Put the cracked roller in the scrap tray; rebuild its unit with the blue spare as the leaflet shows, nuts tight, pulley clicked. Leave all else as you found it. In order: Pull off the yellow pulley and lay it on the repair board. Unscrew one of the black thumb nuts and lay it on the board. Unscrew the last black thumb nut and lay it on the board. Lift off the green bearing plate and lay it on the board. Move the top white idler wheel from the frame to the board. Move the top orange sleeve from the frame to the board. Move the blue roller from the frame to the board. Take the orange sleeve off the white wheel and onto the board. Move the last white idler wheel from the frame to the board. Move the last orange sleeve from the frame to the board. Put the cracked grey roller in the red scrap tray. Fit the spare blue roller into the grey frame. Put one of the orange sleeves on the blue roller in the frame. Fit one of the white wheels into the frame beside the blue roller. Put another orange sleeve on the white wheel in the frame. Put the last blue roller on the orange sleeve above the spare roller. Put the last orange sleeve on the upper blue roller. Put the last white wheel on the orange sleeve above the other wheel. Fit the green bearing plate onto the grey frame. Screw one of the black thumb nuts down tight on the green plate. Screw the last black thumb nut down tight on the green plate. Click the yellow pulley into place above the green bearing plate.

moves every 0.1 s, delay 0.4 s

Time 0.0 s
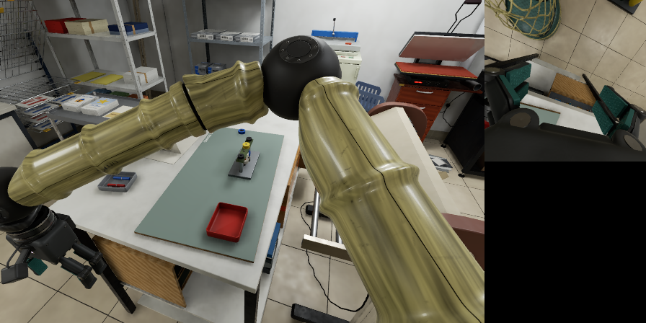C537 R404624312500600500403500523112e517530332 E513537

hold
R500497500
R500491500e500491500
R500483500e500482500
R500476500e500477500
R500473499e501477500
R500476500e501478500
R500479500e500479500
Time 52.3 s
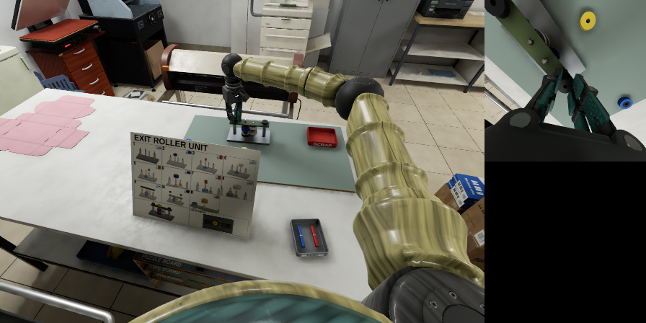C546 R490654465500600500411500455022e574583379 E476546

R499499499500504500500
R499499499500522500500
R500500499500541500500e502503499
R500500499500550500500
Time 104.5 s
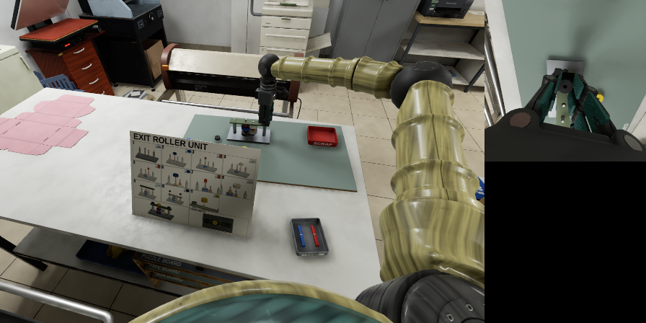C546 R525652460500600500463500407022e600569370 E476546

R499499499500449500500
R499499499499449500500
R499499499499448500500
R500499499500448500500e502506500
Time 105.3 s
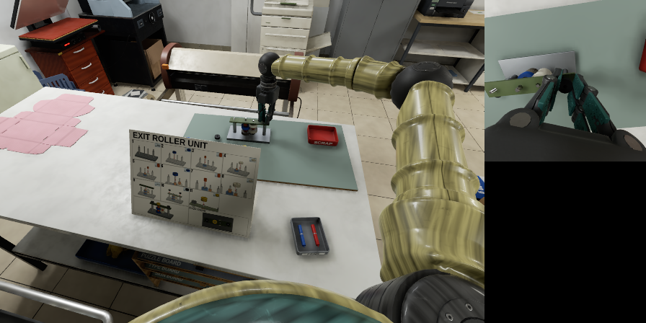C546 R525651460500600500589500455022e601569370 E476546

R500499499500448500500
R500499499500448500500e501505500
R500499499500448500500
R500499499500449500500
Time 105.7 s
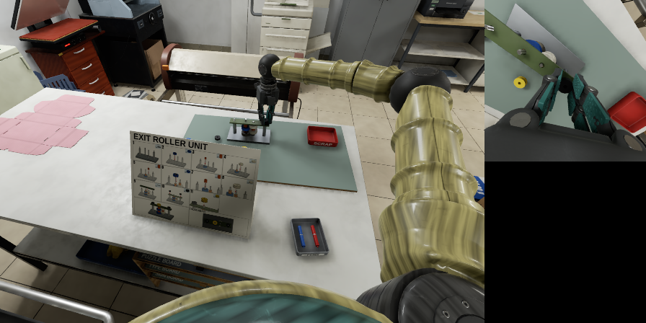C546 R525652460500600500595500531022e601572370 E476546

R500499499500449500500
R500499499500448500500
R500499499500448499500e500504500
R500499499500448499500
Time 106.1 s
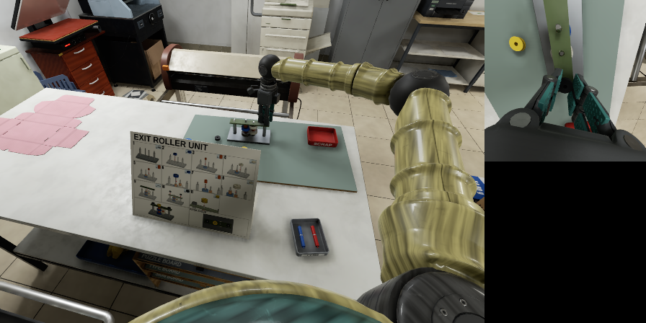C546 R525653460500600500545500590022e602574369 E476546

R500499499500448500500
R500499500500449500500
R500498500500452500500
R500497499500470500500
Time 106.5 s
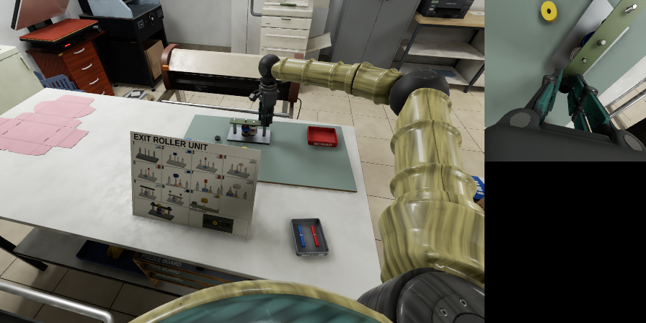C546 R525652460500600500468500595022e602574369 E476546

R500497499
R500497500
R499498500500500499500
hold
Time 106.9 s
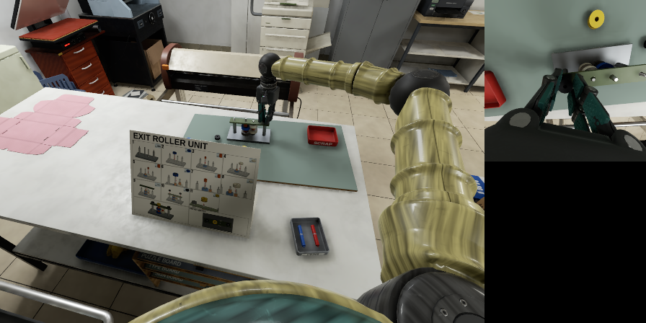C546 R525651460500600500411500546022e602573369 E476546

hold
R500492499
R500485498500501500500
R498483492500510500500
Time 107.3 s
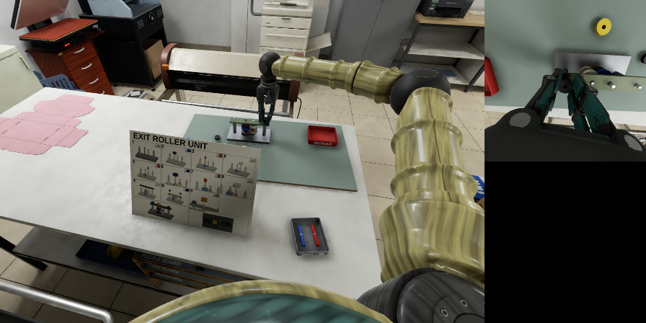C546 R525650460500600500408500538022e602573369 E476546

R496486483500519500500
R495492475500523500500e515498492
R495496469500524500500e517500491
R495500466500525500500e518501490
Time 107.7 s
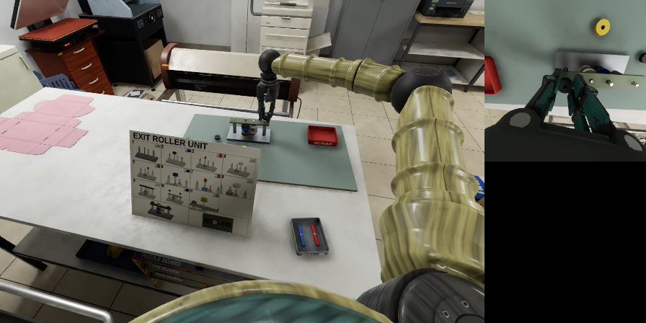C546 R525647459500600500408500539022e602572369 E476546

R495500466499525500500
R495504470499525501500
R495509475499526501500
R496516481499526500500
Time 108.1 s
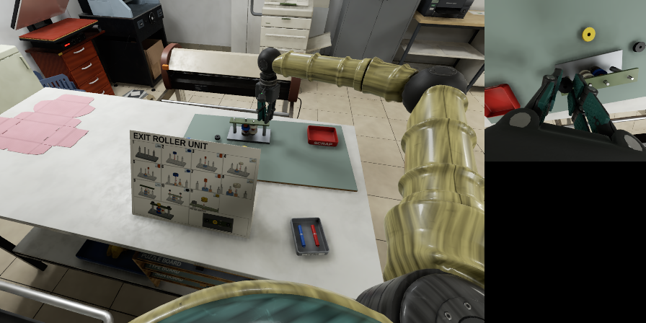C546 R523644450500600501425500566022e608570366 E476546

R498522487499525500500
R499528493500525500500
R499531497500525500500
R499532499500524500500
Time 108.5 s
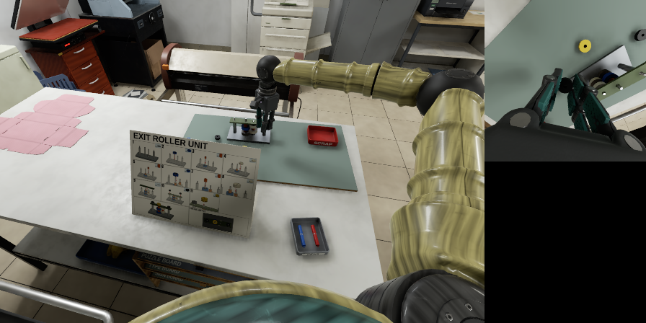C546 R521646437500600500456500590022e614570363 E476546

R499531499500522500500e498514502
R499526499501515500500
R500522499501506500500
R500516499
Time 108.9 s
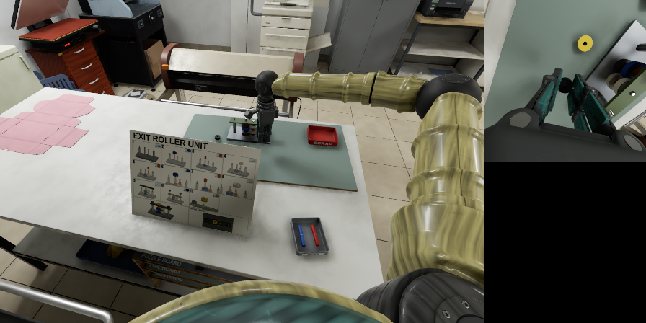C546 R520657433500600500493500600022e614573363 E476546

R499510500
R499505500500500500500
hold
hold
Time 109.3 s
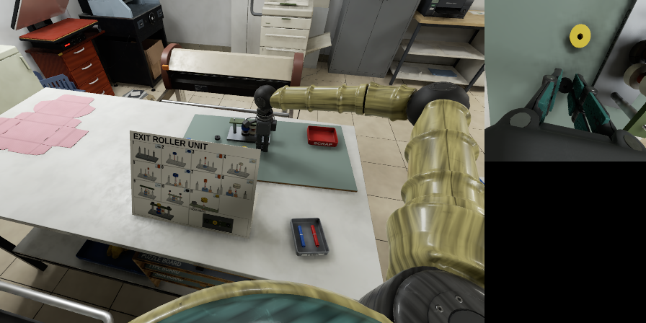C546 R520670433500600500516500599022e612579364 E476546

R500499499
hold
hold
R499499500500500500525
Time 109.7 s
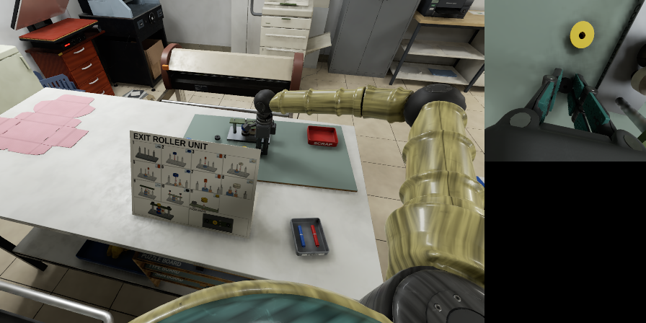C546 R520673433500600500516500599022e612580364 E476546

hold
hold
R500500499
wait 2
R499495500
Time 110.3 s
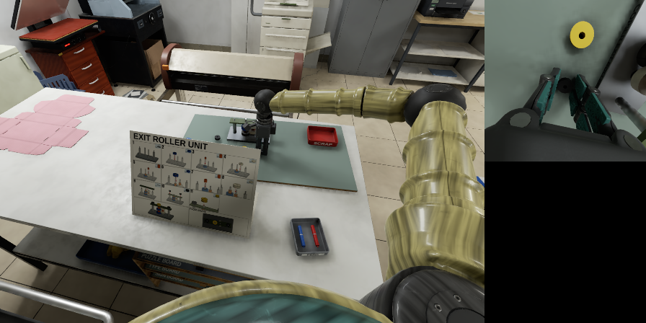C546 R520673433500600500516500599038e612580364 E476546

R499488500
R499476500
R499462502
R496454508
R491453516e492486504
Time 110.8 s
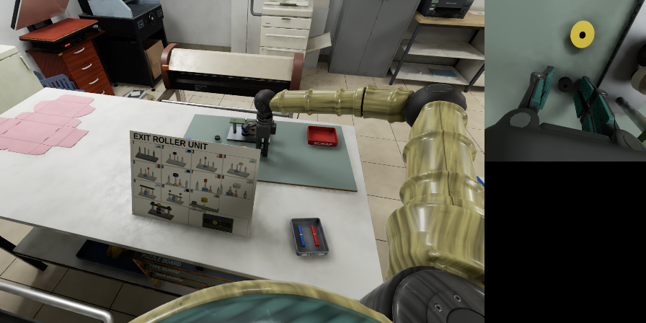C546 R520673433500600500516500599047e612579364 E476546

R486462527e480491511
R482476539
R479488545
R479497544
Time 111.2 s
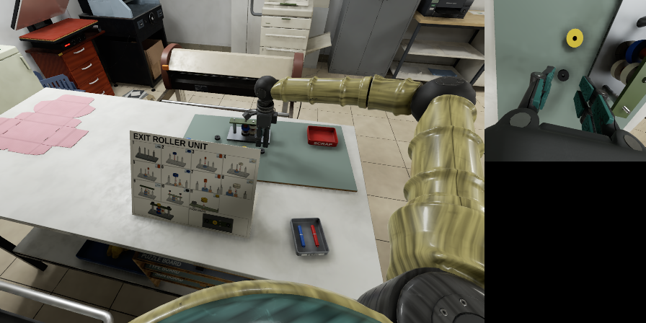C546 R520658435500600500516500599047e613574364 E476546

R482501536
R488503524
R494504513
R499504505
